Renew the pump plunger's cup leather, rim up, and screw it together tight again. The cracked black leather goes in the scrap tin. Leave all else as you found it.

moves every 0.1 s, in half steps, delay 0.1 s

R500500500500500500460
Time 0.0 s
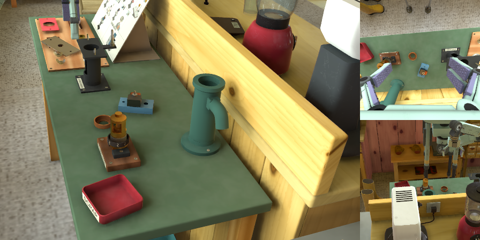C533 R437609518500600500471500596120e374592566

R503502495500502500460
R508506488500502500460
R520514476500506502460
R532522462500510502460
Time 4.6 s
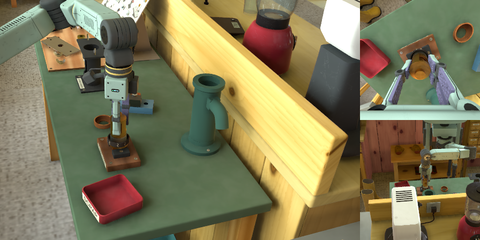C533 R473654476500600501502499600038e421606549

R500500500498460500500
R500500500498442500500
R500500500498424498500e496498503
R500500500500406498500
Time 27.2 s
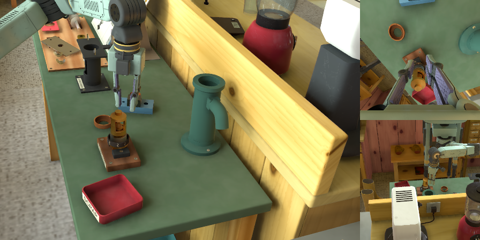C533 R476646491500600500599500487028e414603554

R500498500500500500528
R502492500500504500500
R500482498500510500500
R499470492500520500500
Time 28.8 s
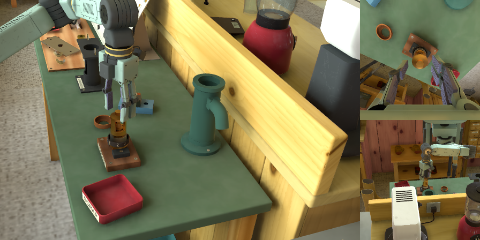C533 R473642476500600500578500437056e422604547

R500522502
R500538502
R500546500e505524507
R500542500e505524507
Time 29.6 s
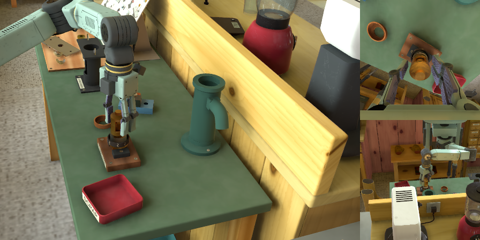C533 R473653476500600500578500438056e423610549

R500500500502500500472
hold
hold
hold
hold
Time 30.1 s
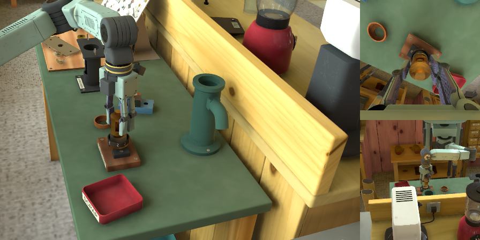C533 R473653476500600500578500438040e423610549

hold
hold
hold
hold
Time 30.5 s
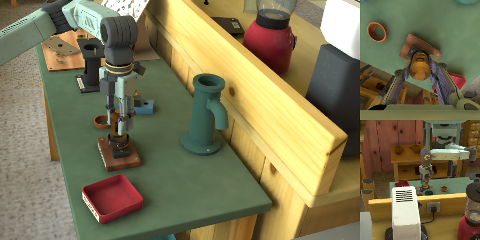C533 R473653476500600500578500438039e423610549

hold
R500500500500490500500
R500500500500474500500
R500500500500448500500
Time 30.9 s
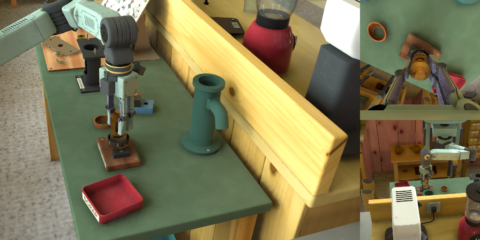C533 R473653476500600501581500441039e422609549

R500498498498416500500
R500498500498398500500e485468496
R500498500503398504500
R500496500503420504500
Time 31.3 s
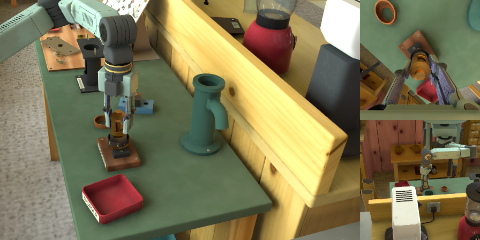C533 R473653476501600499600499492039e419603549

R500490500503448504500
R500488500501470506500
hold
hold
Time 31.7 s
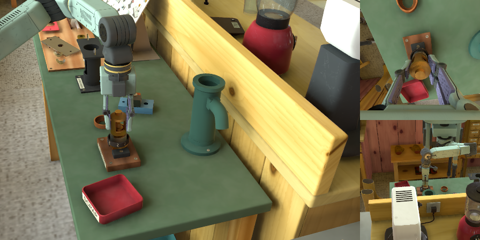C533 R473652476501600499598500521038e418600548

R500492502502500502500
R500502502500514500500
R500504500500532500500
R498502500500548500500
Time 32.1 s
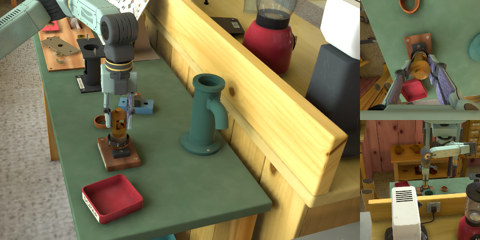C533 R473651476500600499598500518038e419601548

R500502500502564500500
R500500502500574500500e515534506
R500500502500564500500
R500500502500548500500
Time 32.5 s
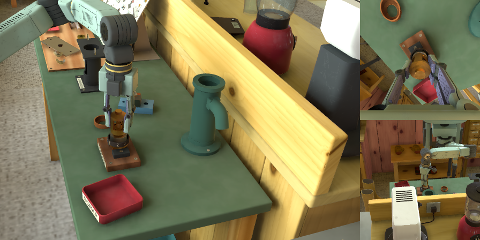C533 R473652476500600500596500471038e421606549

R500498502500526500500
hold
hold
hold
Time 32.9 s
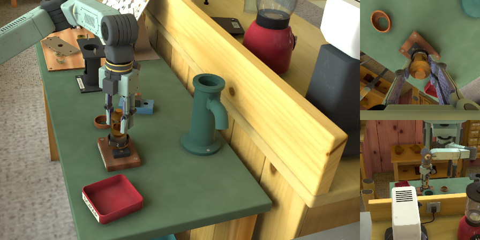C533 R473652476499600499590500456038e422608549

R500494500
R500488500
R500484500
R500486500
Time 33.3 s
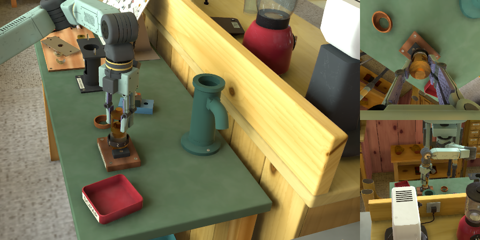C533 R473650476500600500590500456038e422607549

R500492500
R500494500
hold
hold
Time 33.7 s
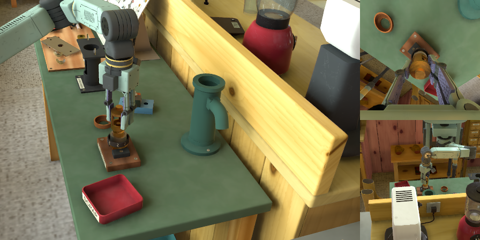C533 R473649476500600500590500456038e422606549

R500486498
R500470500500504498500
R499458506500514498500
R501458518502526500500
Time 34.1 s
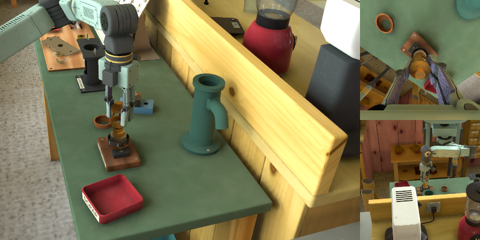C533 R473644477500600500588499452038e421604548

R508480535502534500500
R511508551500536500500
R513538567500536500500
R515556573500536500500e469528542
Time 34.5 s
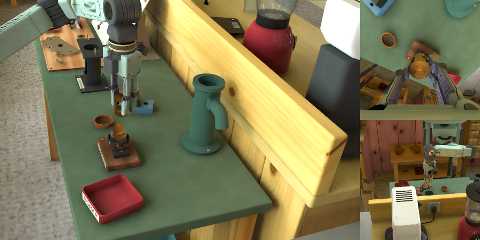C533 R475645487501600500573500432038e418609553

R515562577500536500500e464526541
R516564579500536500500
R515566573500534500500
R515566564502532500500e474532529
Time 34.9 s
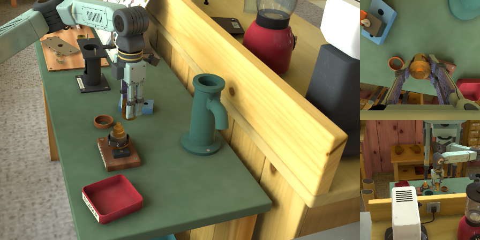C533 R478658503500600500553500415038e412616561

R510556545502530500500e477508518
R505546528500526500500e482504513
R502532512500516500500
R501520504
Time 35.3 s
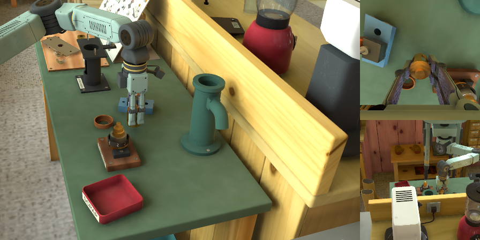C533 R480669510500600500537500407038e408619564

R500512500
R500510500500500498518
R500506500
hold
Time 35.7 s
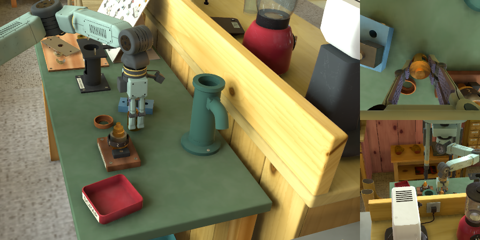C533 R480671510501600500537500407043e408620565

hold
hold
hold
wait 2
R500488500500498502500
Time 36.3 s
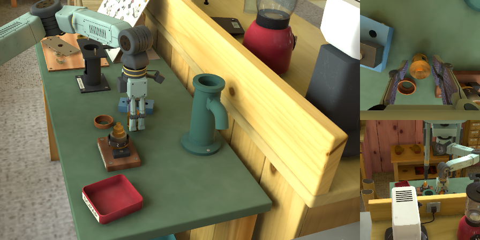C533 R480671510501600500537500407056e408620565

R500472500
R498446498
R499424496500500500497
R497416480
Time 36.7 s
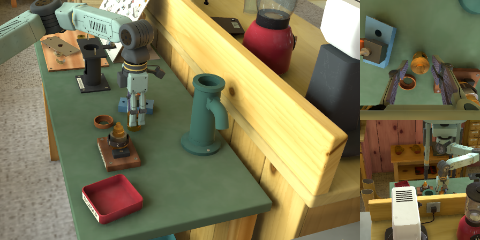C533 R479663509500600500538500407056e408615563

R493420459
R486440431
R481462412
R478478398
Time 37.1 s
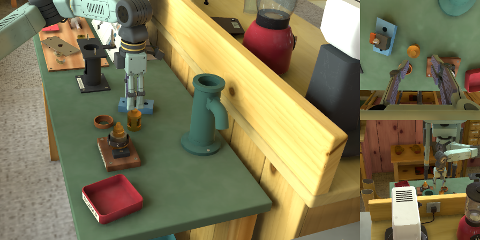C533 R477648499500600500538500407053e413606557

R478488398
R483504412
R487524433e530506475
R494544465
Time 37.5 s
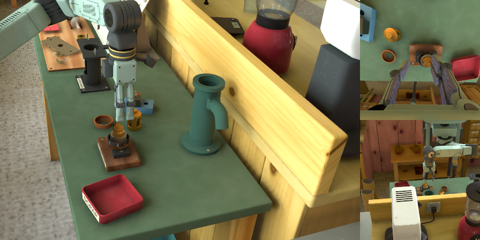C533 R473647479500600501538501407053e420603549

R498558486
R500554500
R500542502
R500522500
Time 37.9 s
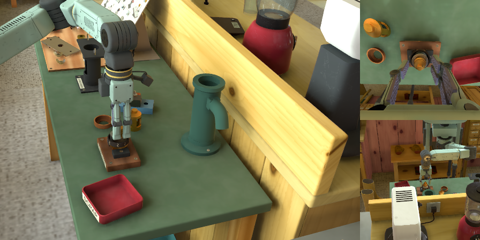C533 R473658476500600500538500407053e421608550

hold
hold
R500500500500500500478
R500500500
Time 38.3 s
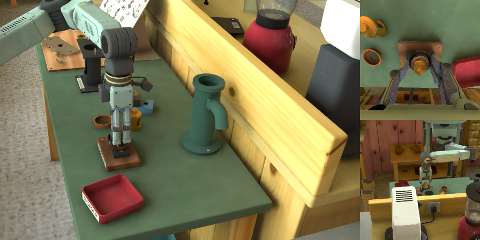C533 R473660476500600500538500407053e421608550

hold
hold
hold
hold
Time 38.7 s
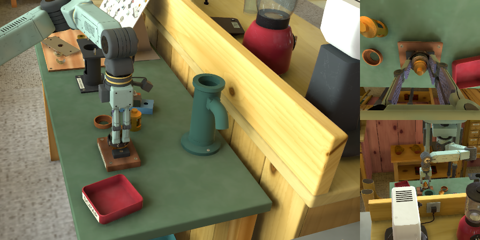C533 R473660476500600500538500407041e421609550

hold
hold
hold
hold
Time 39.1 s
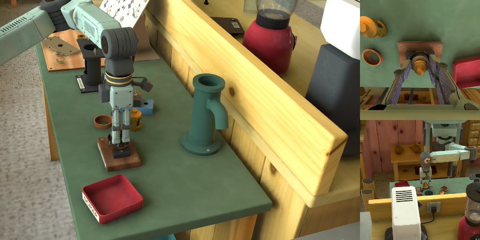C533 R473660476500600500538500407041e421609550

R500490500
R500478500
R500462500
R500450500
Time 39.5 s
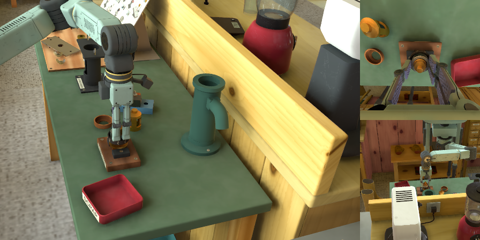C533 R473655476500600500538500407041e421607549

R500444500
R500448500
R500458500
R500470500
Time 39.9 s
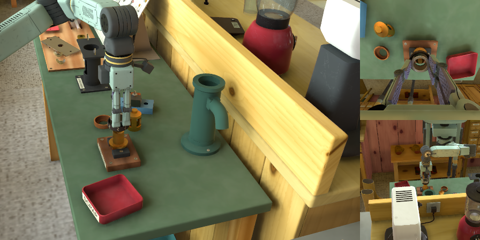C533 R473645476500600500538500407041e420602547

R500486500
hold
hold
R491498495
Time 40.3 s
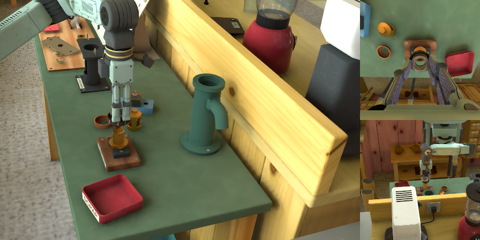C533 R473643476500600500538500407041e420601547

R480498491
R461496484
R446500481e490498510
R446526479500502500500
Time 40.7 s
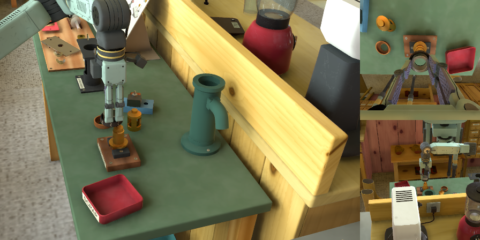C533 R465643473500600500538500407041e418600548

R454554481
R474574490
R489574498
R500562500
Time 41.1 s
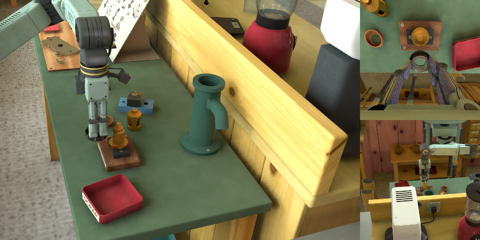C533 R459656471500600500537500407041e418604551

R500548500
R500534500
R500526500
R502514502
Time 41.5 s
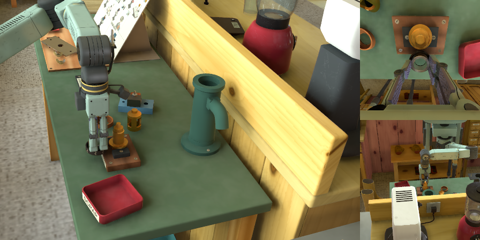C533 R459664471500600500537500407041e419608552

R504506501
R509502503
R511500504
R511500504
